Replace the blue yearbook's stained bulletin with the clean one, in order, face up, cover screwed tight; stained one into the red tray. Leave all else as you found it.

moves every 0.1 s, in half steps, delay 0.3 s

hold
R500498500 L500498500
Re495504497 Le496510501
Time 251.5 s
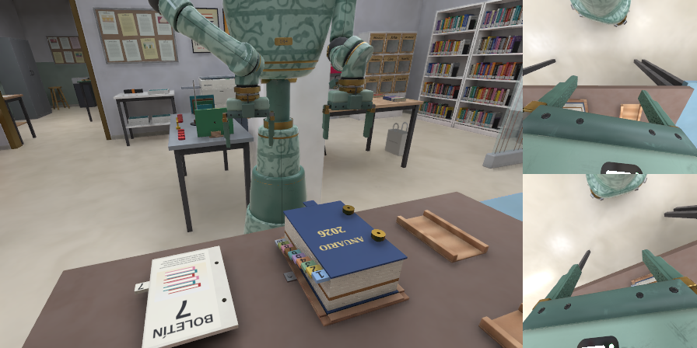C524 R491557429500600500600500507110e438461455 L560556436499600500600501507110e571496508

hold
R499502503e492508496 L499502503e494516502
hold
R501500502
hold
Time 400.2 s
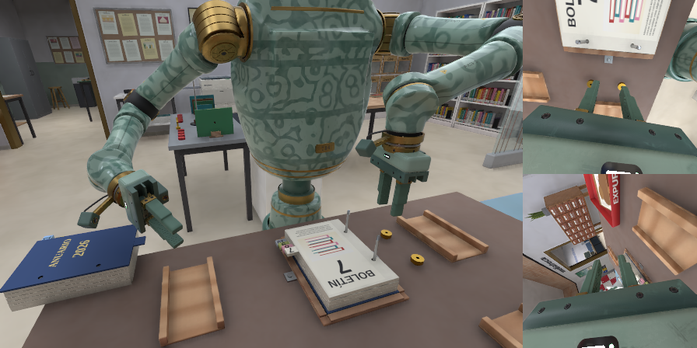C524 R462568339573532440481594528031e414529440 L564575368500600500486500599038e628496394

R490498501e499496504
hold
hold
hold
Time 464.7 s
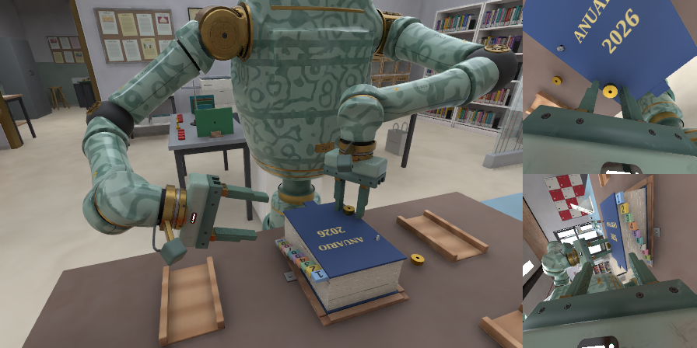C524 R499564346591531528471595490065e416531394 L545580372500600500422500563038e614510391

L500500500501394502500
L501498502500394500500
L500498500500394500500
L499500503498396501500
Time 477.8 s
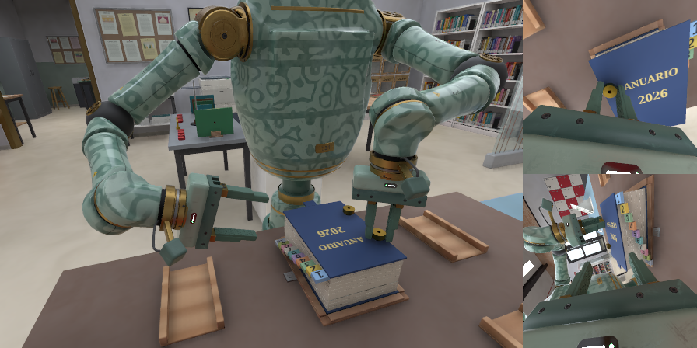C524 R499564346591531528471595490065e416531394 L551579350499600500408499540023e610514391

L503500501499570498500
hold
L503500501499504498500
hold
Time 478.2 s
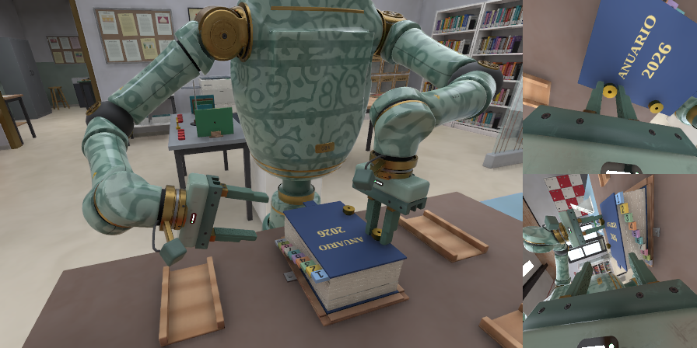C524 R499564346591531528471595490065e416531394 L551579350499600500462499593023e610517392

L503500501499492498514
L503500501499454498500
L503498501500412500500
L498498501498390501500
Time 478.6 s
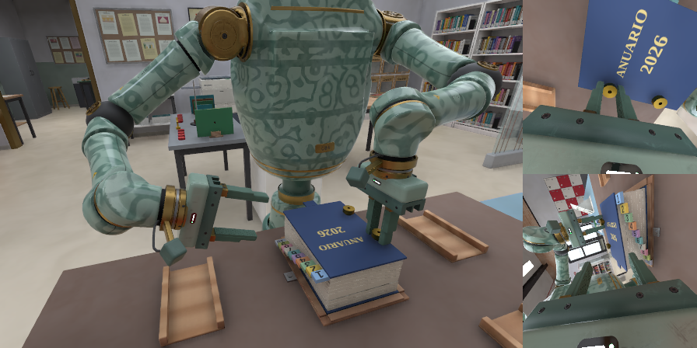C524 R499564346591531528471595490065e416531394 L551579350499600500467499594023e610517393

L500498500500386500500
L499498503500388500500
L501498502501386502500
L500500500498386501500
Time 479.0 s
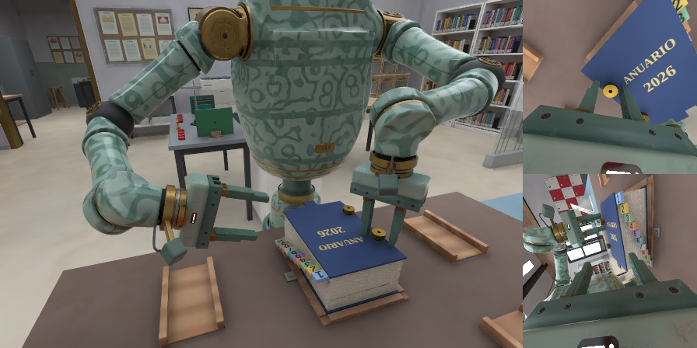C524 R499564346591531528471595490065e416531394 L552579350500600500419500558037e610515392

L500500500500386500500
L498500501500388500500
L500498500501388502500
L501498502501388502500e502478493
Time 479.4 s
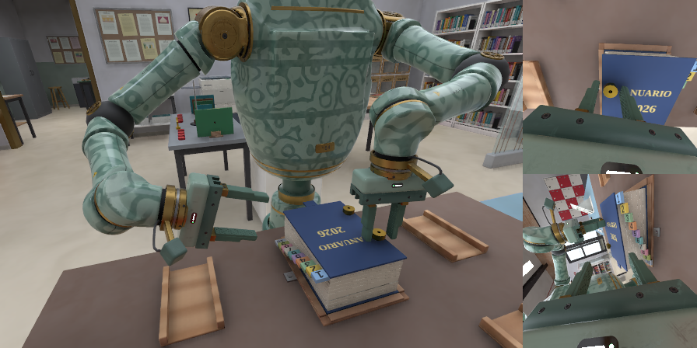C524 R499564346591531528471595490065e416531394 L552579350500600500402500480037e611513391

L501498502501386502500
L500498500500386500500
L500498500500386500500
L500498500500388500500
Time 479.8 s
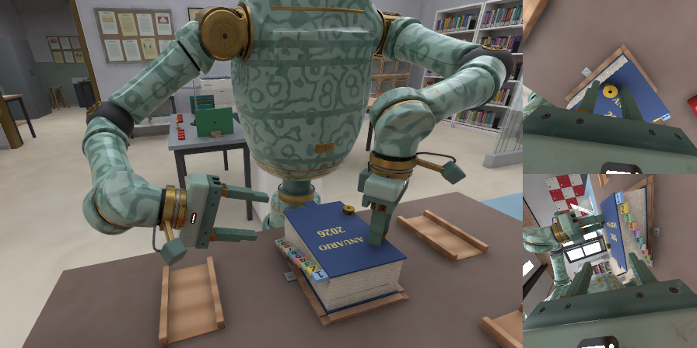C524 R499564346591531528471595490065e416531394 L552579350499600500447500415037e611509390

L498500501501388502500
L498500501501386502500
L501500502501386502500
L501498502500386500500
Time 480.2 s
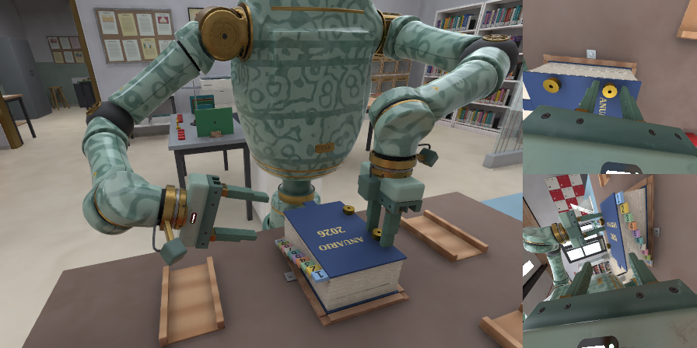C524 R499564346591531528471595490065e416531394 L552579350500600500525500403037e610505389

L501498502500386500500
L498498501500388500500
L500498500501388502500
L500498500499388503500e494472494
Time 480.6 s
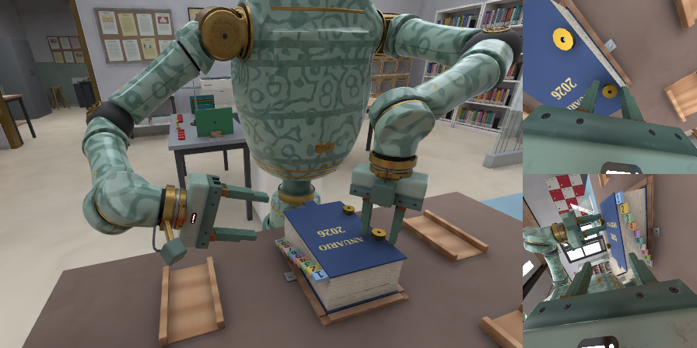C524 R499564346591531528471595490065e416531394 L552579350500600500588500452037e610502388

L500498500499386503500
L499500503501386502500
L501500502501386502500
L500498500500388500500
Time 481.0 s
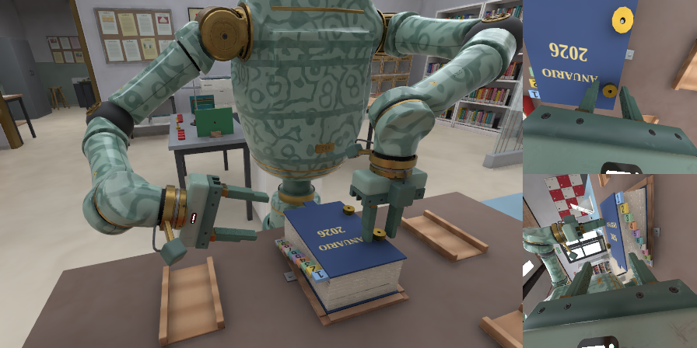C524 R499564346591531528471595490065e416531394 L552579350500600500595501530037e609497387

L500498500500402500478
L498498501500478500500
L501500502500560500500
L500498500500606500500
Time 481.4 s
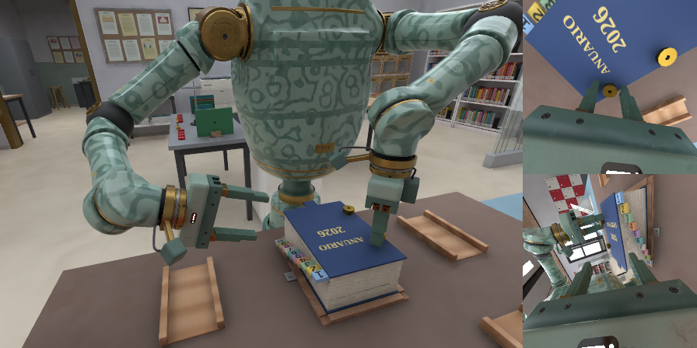C524 R499564346591531528471595490065e416531394 L552579350500600500544500590037e607492386

L500498500500616500500
L500498500499616498500
L500498500499616498490
L500498500499614498500
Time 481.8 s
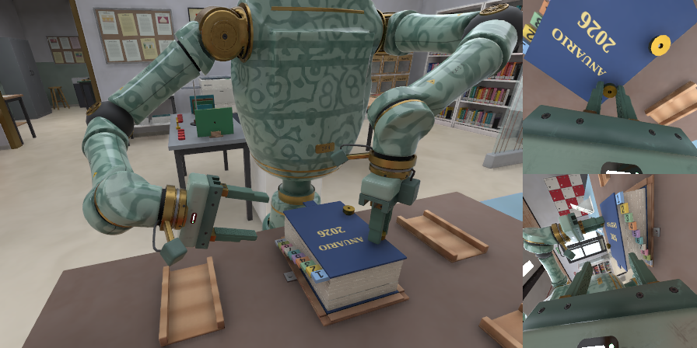C524 R499564346591531528471595490065e416531394 L552579350500600500576500565023e607494386

L500498500499614498500
L500498500499614498500
L500498500499616498500
L500498500499616498500
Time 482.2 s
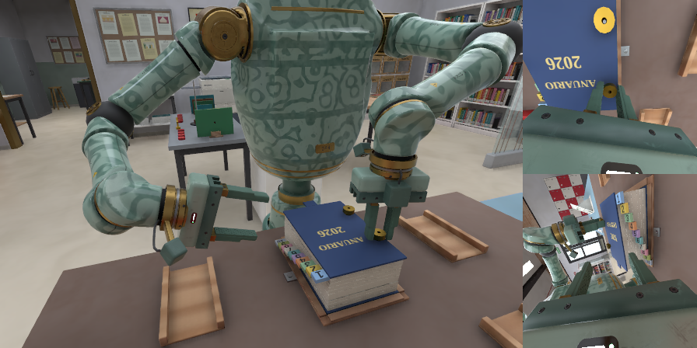C524 R499564346591531528471595490065e416531394 L552579350499600500599501489023e609499387

L500498500499614498500
L500498500499614498500e499512503
L500498500497614499500
L498498501497616499500
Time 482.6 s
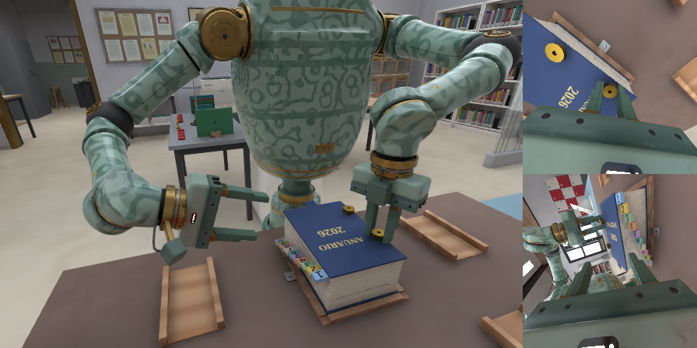C524 R499564346591531528471595490065e416531394 L552579350499600501559501419023e611504388

L498498501497614499500
L498498501497614499500
L499498503497614499500
L499498503497616499500
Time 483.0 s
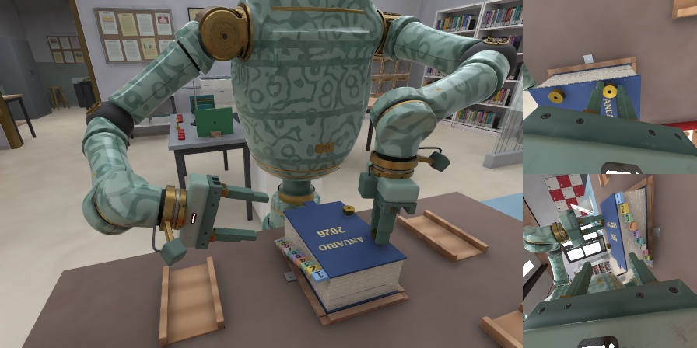C524 R499564346591531528471595490065e416531394 L552579350499600501481501402023e611507389

L499500503500616500500
L501500502500614500500
L501500504500614500500
L501500504499614498500
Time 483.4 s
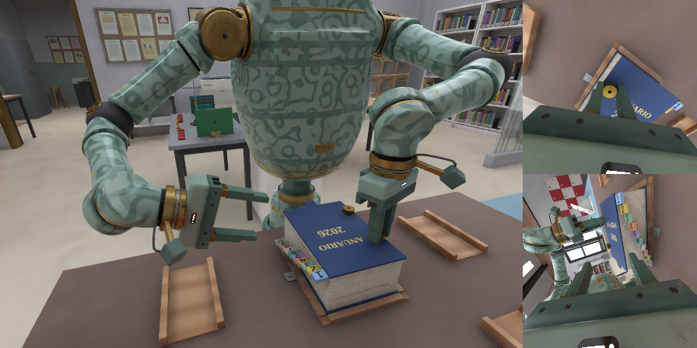C524 R499564346591531528471595490065e416531394 L552579349500600500415500447023e611510390

L501500504499616498500
L501500504499614498500
L501500504501614497500
L503500503499614498500
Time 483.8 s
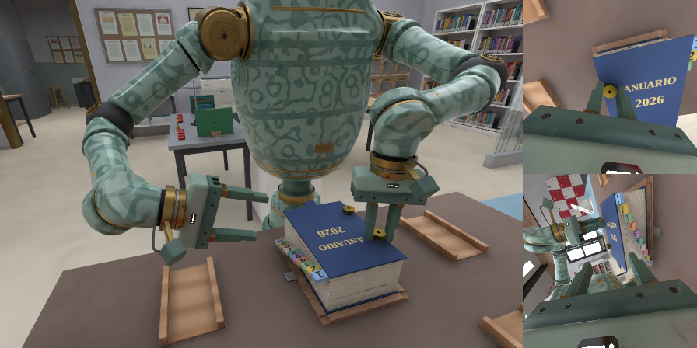C524 R499564346591531528471595490065e416531394 L551579349499600500404499526023e611514391

L503500503499608498500
L503498503499570498500
hold
hold
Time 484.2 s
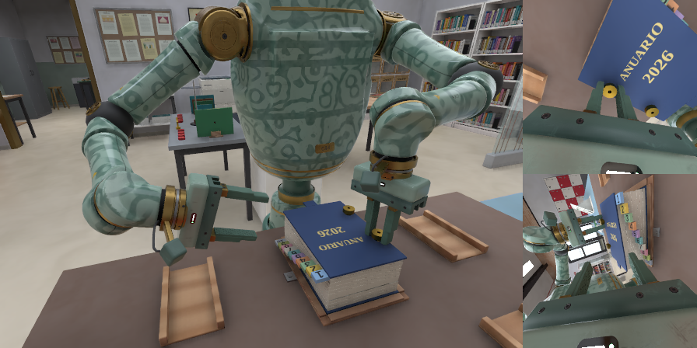C524 R499564346591531528471595490065e416531394 L551579350499600500454499589023e610517392

hold
L501498502500500500500
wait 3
L501498502500500500500
hold
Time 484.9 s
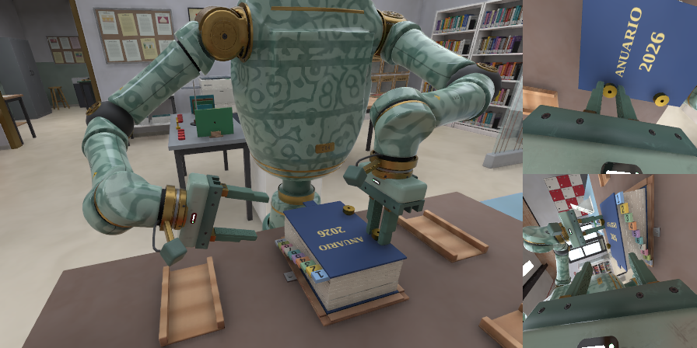C524 R499564346591531528471595490065e416531394 L551579350499600500474499596023e610518393

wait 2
L503498501499452498515
L503500501499406498500
L503500501500386500500
L501498502500386500500
L501498502500386500500
L498498501500386500500
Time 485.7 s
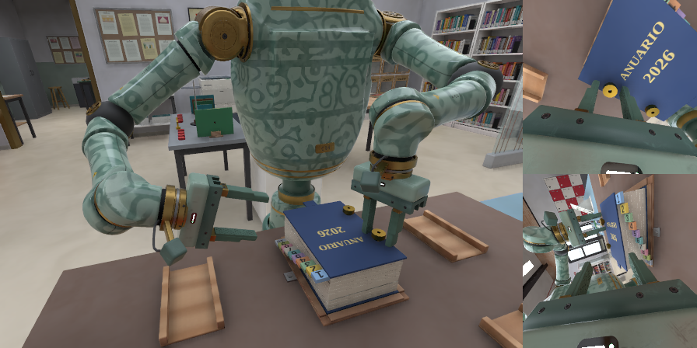C524 R499564346591531528471595490065e416531394 L551579350500600500436500577038e610517392

L500500500499386503500
L500500500498384501500
L501500502500384500500
L500498500501386502500
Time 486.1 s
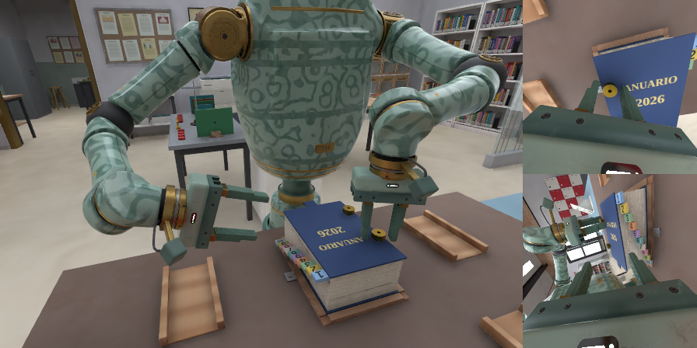C524 R499564346591531528471595490065e416531394 L551579350500600500400500506038e610514391

L500498500501386502500
L501500502501386502500
L498500501500386500500
L500498500500384500500
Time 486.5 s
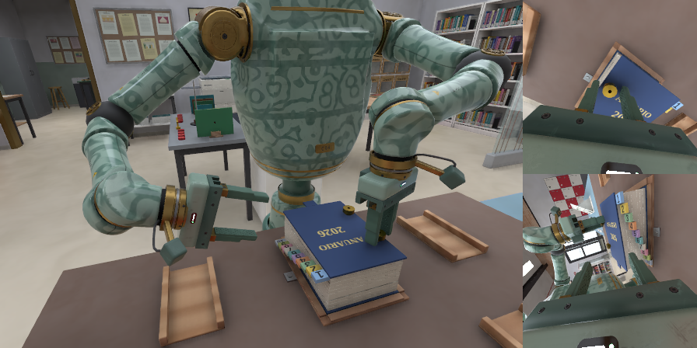C524 R499564346591531528471595490065e416531394 L552579350499600500428499431038e611511390

L500498500501384502500
L501498502501386502500
L501500502501386502500
L498500501500386500500e496476493
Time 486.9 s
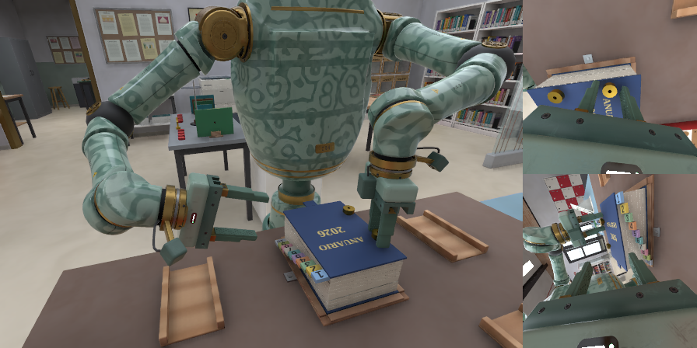C524 R499564346591531528471595490065e416531394 L552579350500600500502500400038e610508389

L498498501500386500500
L498498501501386502500
L501498502501384502500
L502498499501386502500
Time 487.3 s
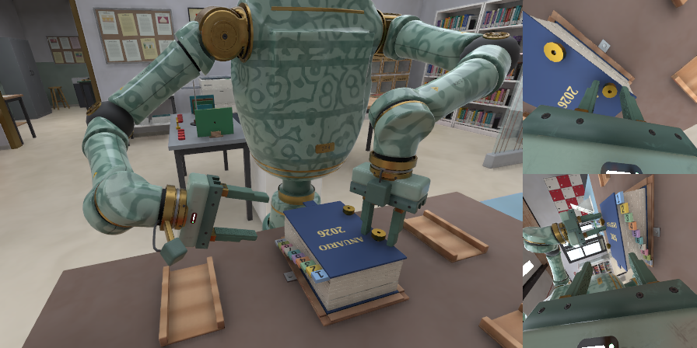C524 R499564346591531528471595490065e416531394 L552580350500600500574500433038e610504388

L500500500500386500500
L500500500500386500500
L499498503501386502500
L501498502501386502500
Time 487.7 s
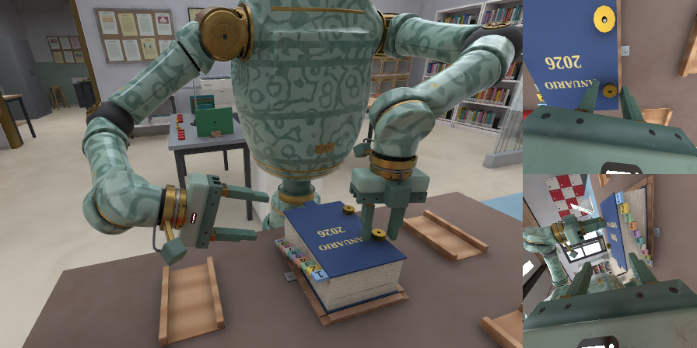C524 R499564346591531528471595490065e416531394 L552579350499600500600501509038e609500387

L500498500498386501500
L500500500500400500477
L499500503500476500500
L500500500500560500500e505508503
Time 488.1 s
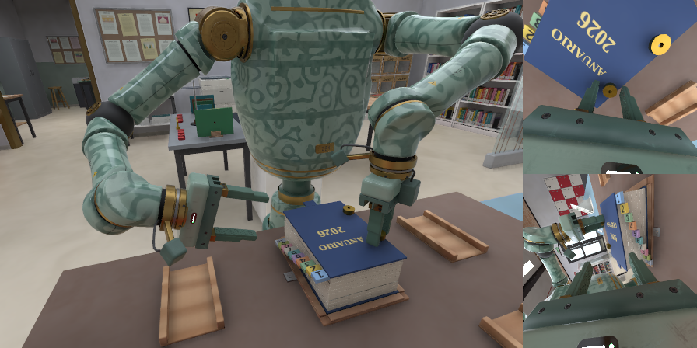C524 R499564346591531528471595490065e416531394 L552579350500600500561500579038e608496386

L500500500500606500500
L500500500500616500500
L500500500500614500500
L500500500499614498500
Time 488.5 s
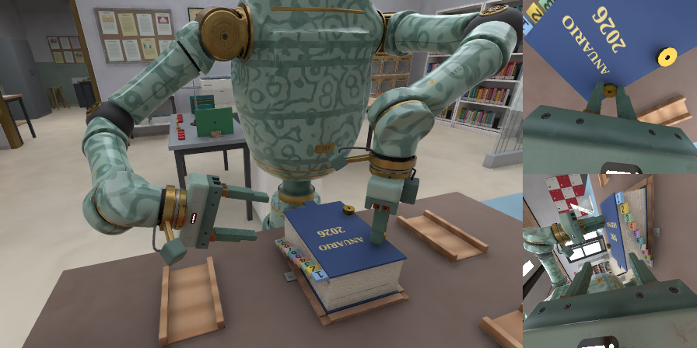C524 R499564346591531528471595490065e416531394 L552579350500600500561500579023e607494386

L500500500499614498500
L500500500499614498500
L500500500499616498500
L500500500499616498500
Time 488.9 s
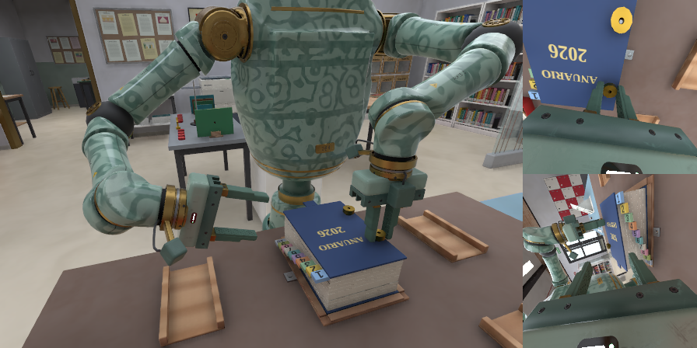C524 R499564346591531528471595490065e416531394 L552579350499600500600501509023e609499387

L500500500499614498500
L500500500499614498500
L500500500499614498500
L500500500497614499500
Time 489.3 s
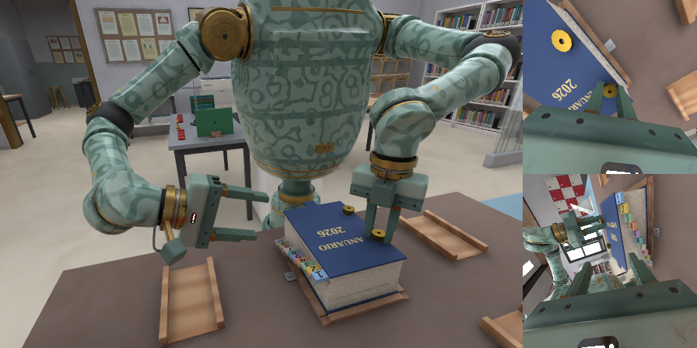C524 R499564346591531528471595490065e416531394 L552579350499600500574501433023e610504388

L500500500497614499500
L501500502497614499500
L501500502499616498500
L501500502499616498500
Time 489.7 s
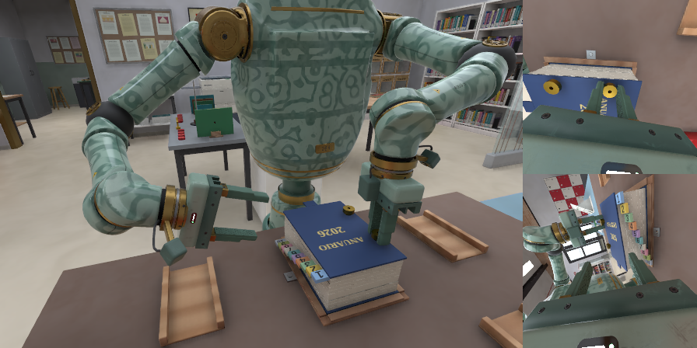C524 R499564346591531528471595490065e416531394 L552579350499600501502501400023e611508389

L501500502500614500500
L501500502500614500500
L501500502500614500500
L501500502499614498500
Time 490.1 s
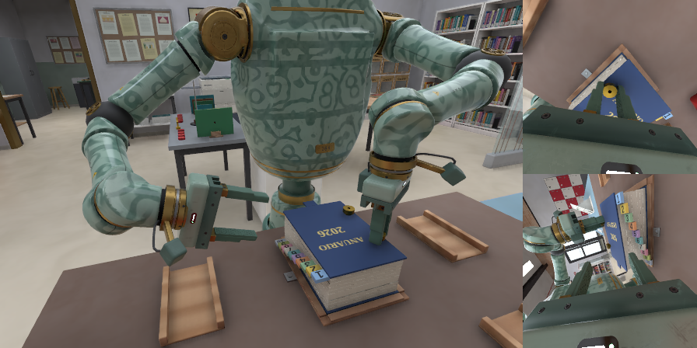C524 R499564346591531528471595490065e416531394 L552579350500600500427500431023e611511390

L501500502499614498500
L501500502499614498500
L501500502499616498500
L501500502499616498500
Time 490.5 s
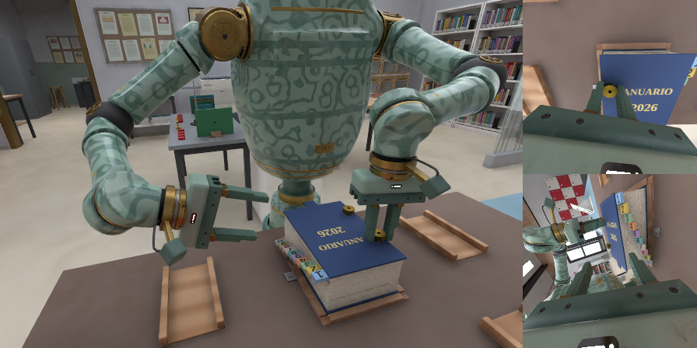C524 R499564346591531528471595490065e416531394 L551579349499600500400499506023e611514391

L503500501499614498490
L503500501499606498500
L503500501499570498500
hold
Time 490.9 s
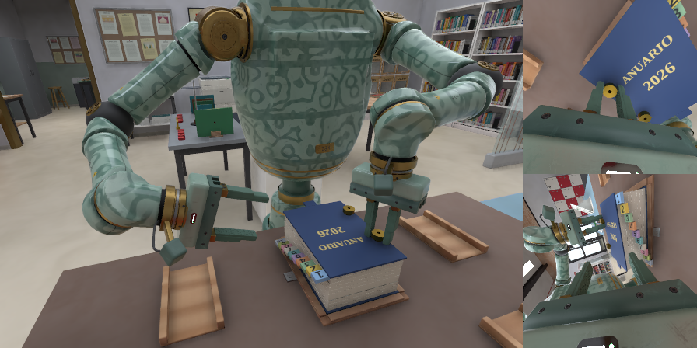C524 R499564346591531528471595490065e416531394 L551579350499600500437499578023e610517392

hold
hold
hold
hold
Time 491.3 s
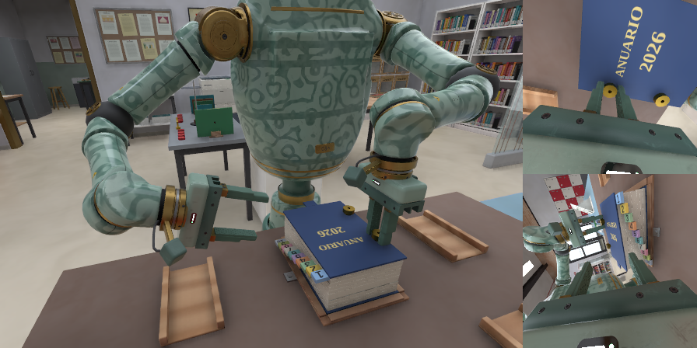C524 R499564346591531528471595490065e416531394 L551579350499600500473499596023e610519393

L503500501499454498515
L503500501499408498500
L501498502498386501500
L500498500498384501500
L500500500500384500500e502480493
L498500501501386502500
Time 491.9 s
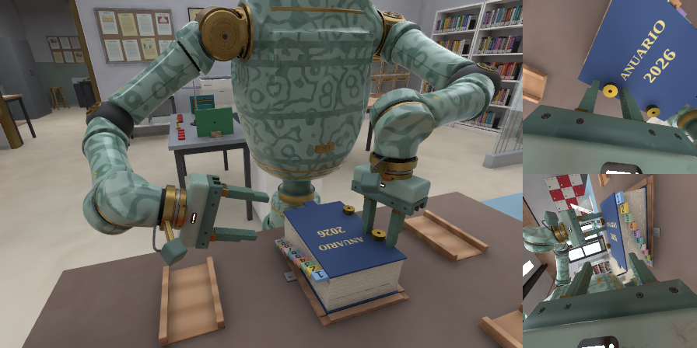C524 R499564346591531528471595490065e416531394 L552580350500600500437500578038e610518393

L498498501501386502500
L501498502500386500500
L500498500500384500500
L501500502500384500500
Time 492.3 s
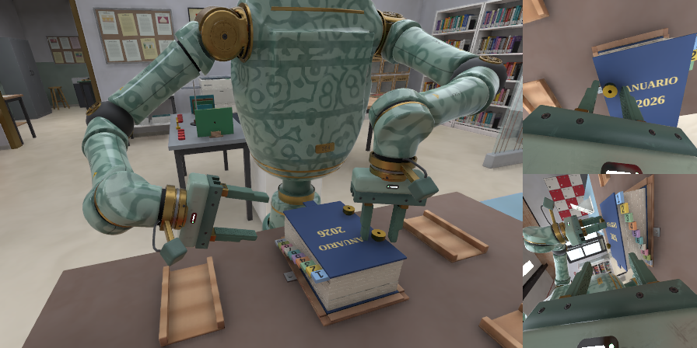C524 R499564346591531528471595490065e416531394 L551580350499600500400499506038e610514391

L500498500501386502500
L501500502501386502500
L500500500500386500500
L500498500500386500500
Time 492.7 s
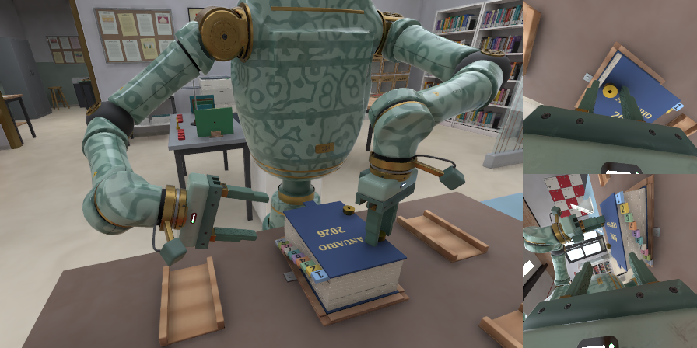C524 R499564346591531528471595490065e416531394 L552580350500600500428500431038e611511390

L498498501500386500500
L501500502501386502500
L500500500499386503500
L500500500500384500500
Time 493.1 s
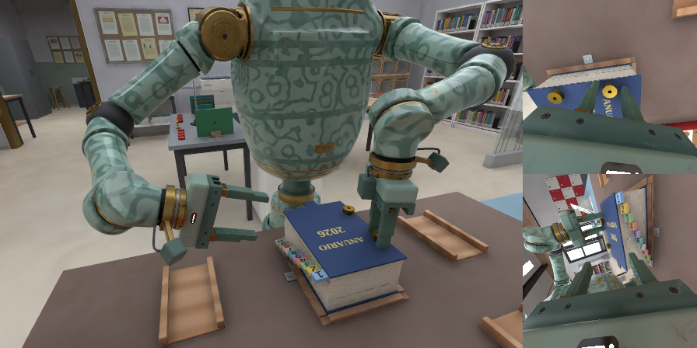C524 R499564346591531528471595490065e416531394 L552580350500600500501500400038e610508389

L498498501500384500500
L499498503501386502500
L501498502501386502500e498474494
L502500499501386502500
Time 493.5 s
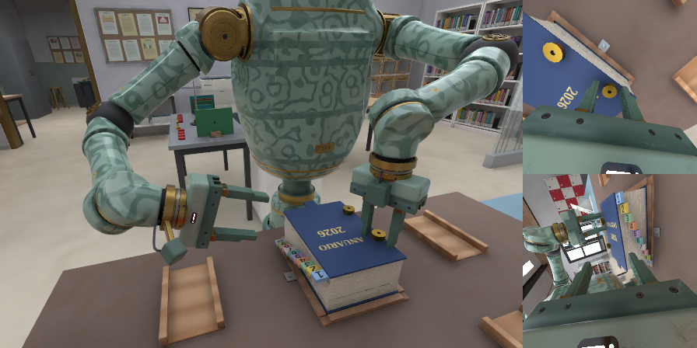C524 R499564346591531528471595490065e416531394 L552580350500600500575500433038e610505388

L500498500500386500500
L499498503500386500500
L498498501499386503500
L500500500499386503500
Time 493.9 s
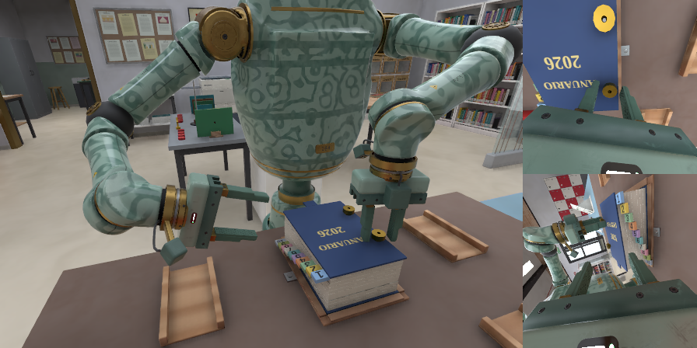C524 R499564346591531528471595490065e416531394 L552580350499600500600501509038e609500387

L500500500501386502500
L501500502501400502477
L501498502500476500500
L501498502500560500500
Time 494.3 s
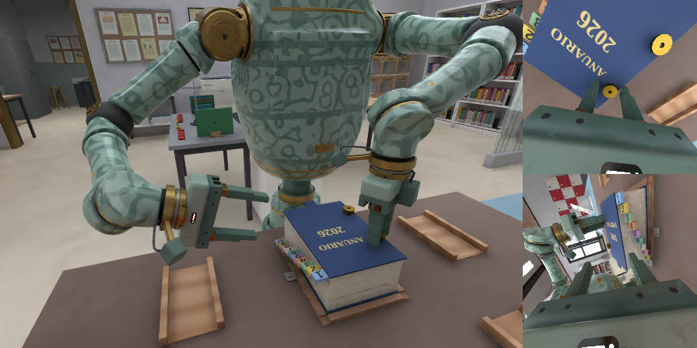C524 R499564346591531528471595490065e416531394 L552580350500600500561501579038e608496386

L500498500499606498500
L500498500499616498500
L500498500499614498500
L500498500500614500490
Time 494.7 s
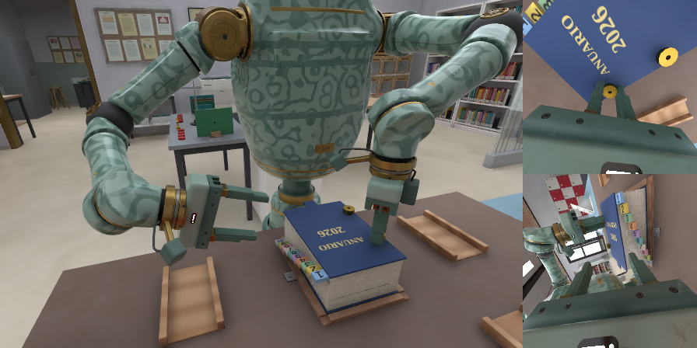C524 R499564346591531528471595490065e416531394 L552580350499600500561500579022e608495386

L500498500499614498500
L500498500499616498500
L500498500499614498500
L500498500499614498500
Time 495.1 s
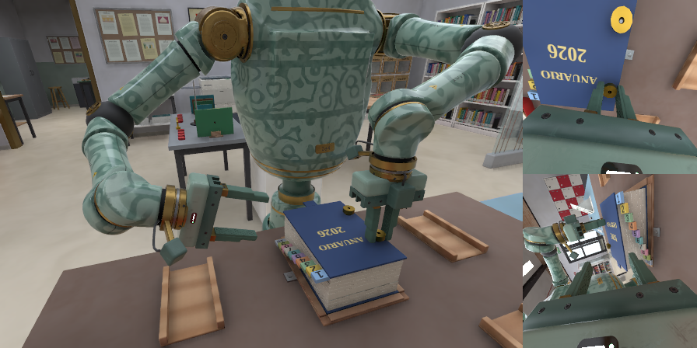C524 R499564346591531528471595490065e416531394 L552580350499600500600501509022e609500387

L500498500499614498500
L500498500499616498500
L501498502499614498500
L501498502499614496500
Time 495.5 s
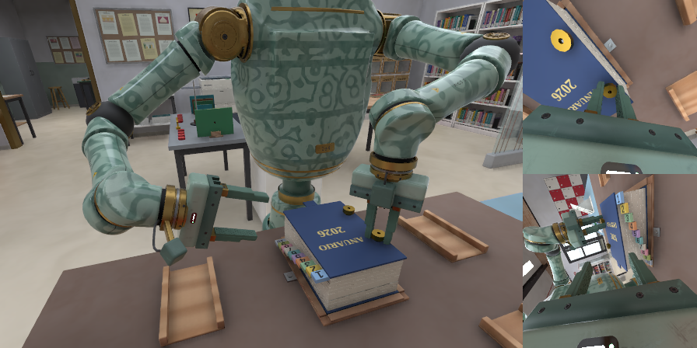C524 R499564346591531528471595490065e416531394 L552580350499600500574501433022e610505388

L501498502499614496500
L501498502499616498500e499508503
L501498502499616498500
L501498502499614498500
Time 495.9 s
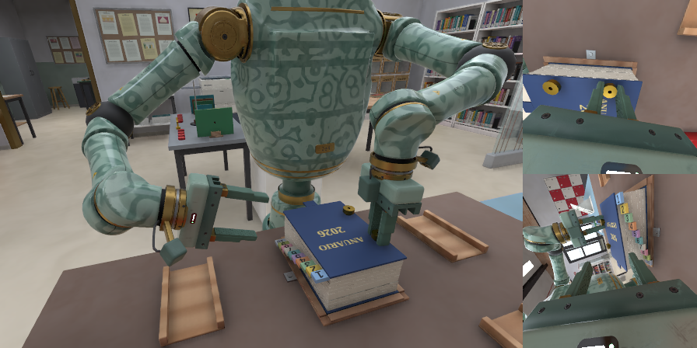C524 R499564346591531528471595490065e416531394 L552580350499600500502500400022e611508389

L501498502499614498500
L501498502500614500500
L501498502500614500500
L501498502499616498500
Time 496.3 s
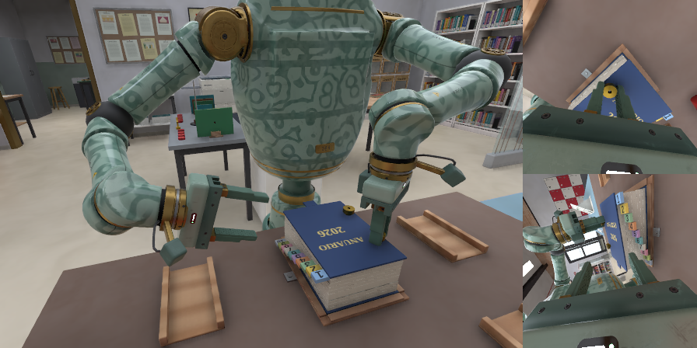C524 R499564346591531528471595490065e416531394 L552580350500600500428500431022e610511390

L501498502499616498500
L501498502499614498500
L501498502499614498500
L501498502499616498500
